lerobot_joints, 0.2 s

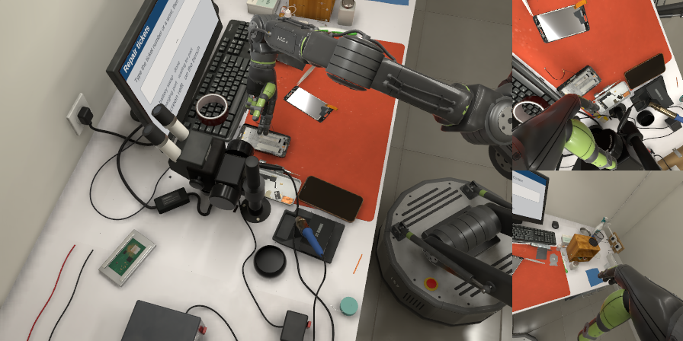R joints 139 13 -80 92 -78 102 -98, 360 28 1214, 0 0 -100, 100 0 0, 96, tips 15 -12 123, 21 106 124, 4 106 125, -13 107 122, -28 104 102. L joints -51 134 15 69 110 -90 -47, 370 580 930, -68 66 -31, -18 27 95, 92, tips 15 8 124, 23 -97 127, 6 -102 125, -10 -40 66, -22 -39 60. Torso joints 324. Camera -254 903 1926, 45 -22 -87, -49 -87 -3
{"right_j1.pos": 138.9, "right_j2.pos": 12.6, "right_j3.pos": -79.9, "right_j4.pos": 91.7, "right_j5.pos": -77.8, "right_j6.pos": 102.1, "right_j7.pos": -98.5, "right_grip.pos": 100, "right_thumb_x.pos": 14.9, "right_thumb_y.pos": -12.0, "right_thumb_z.pos": 123.1, "right_index_x.pos": 21.1, "right_index_y.pos": 105.6, "right_index_z.pos": 124.2, "right_middle_x.pos": 3.9, "right_middle_y.pos": 106.3, "right_middle_z.pos": 125.3, "right_ring_x.pos": -12.6, "right_ring_y.pos": 106.7, "right_ring_z.pos": 121.6, "right_little_x.pos": -28.2, "right_little_y.pos": 104.3, "right_little_z.pos": 102.2, "left_j1.pos": -51.2, "left_j2.pos": 133.7, "left_j3.pos": 15.1, "left_j4.pos": 68.8, "left_j5.pos": 110.1, "left_j6.pos": -89.8, "left_j7.pos": -46.9, "left_grip.pos": 96, "left_thumb_x.pos": 15.0, "left_thumb_y.pos": 7.6, "left_thumb_z.pos": 124.1, "left_index_x.pos": 23.1, "left_index_y.pos": -96.7, "left_index_z.pos": 127.0, "left_middle_x.pos": 5.9, "left_middle_y.pos": -101.8, "left_middle_z.pos": 125.5, "left_ring_x.pos": -10.0, "left_ring_y.pos": -40.0, "left_ring_z.pos": 66.4, "left_little_x.pos": -21.6, "left_little_y.pos": -39.2, "left_little_z.pos": 59.7, "t1.pos": 323.6}

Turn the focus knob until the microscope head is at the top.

{"right_j1.pos": 138.9, "right_j2.pos": 12.6, "right_j3.pos": -79.9, "right_j4.pos": 91.8, "right_j5.pos": -77.8, "right_j6.pos": 102.1, "right_j7.pos": -98.4, "right_grip.pos": 100, "right_thumb_x.pos": 14.9, "right_thumb_y.pos": -12.0, "right_thumb_z.pos": 123.1, "right_index_x.pos": 21.1, "right_index_y.pos": 105.6, "right_index_z.pos": 124.3, "right_middle_x.pos": 3.9, "right_middle_y.pos": 106.3, "right_middle_z.pos": 125.3, "right_ring_x.pos": -12.6, "right_ring_y.pos": 106.7, "right_ring_z.pos": 121.6, "right_little_x.pos": -28.2, "right_little_y.pos": 104.3, "right_little_z.pos": 102.2, "left_j1.pos": -57.7, "left_j2.pos": 135.7, "left_j3.pos": 13.4, "left_j4.pos": 67.3, "left_j5.pos": 106.4, "left_j6.pos": -89.2, "left_j7.pos": -51.8, "left_grip.pos": 96, "left_thumb_x.pos": 15.0, "left_thumb_y.pos": 7.7, "left_thumb_z.pos": 124.1, "left_index_x.pos": 23.4, "left_index_y.pos": -101.3, "left_index_z.pos": 125.4, "left_middle_x.pos": 5.9, "left_middle_y.pos": -102.5, "left_middle_z.pos": 125.4, "left_ring_x.pos": -10.0, "left_ring_y.pos": -40.1, "left_ring_z.pos": 65.9, "left_little_x.pos": -21.4, "left_little_y.pos": -39.1, "left_little_z.pos": 59.0, "t1.pos": 323.6}
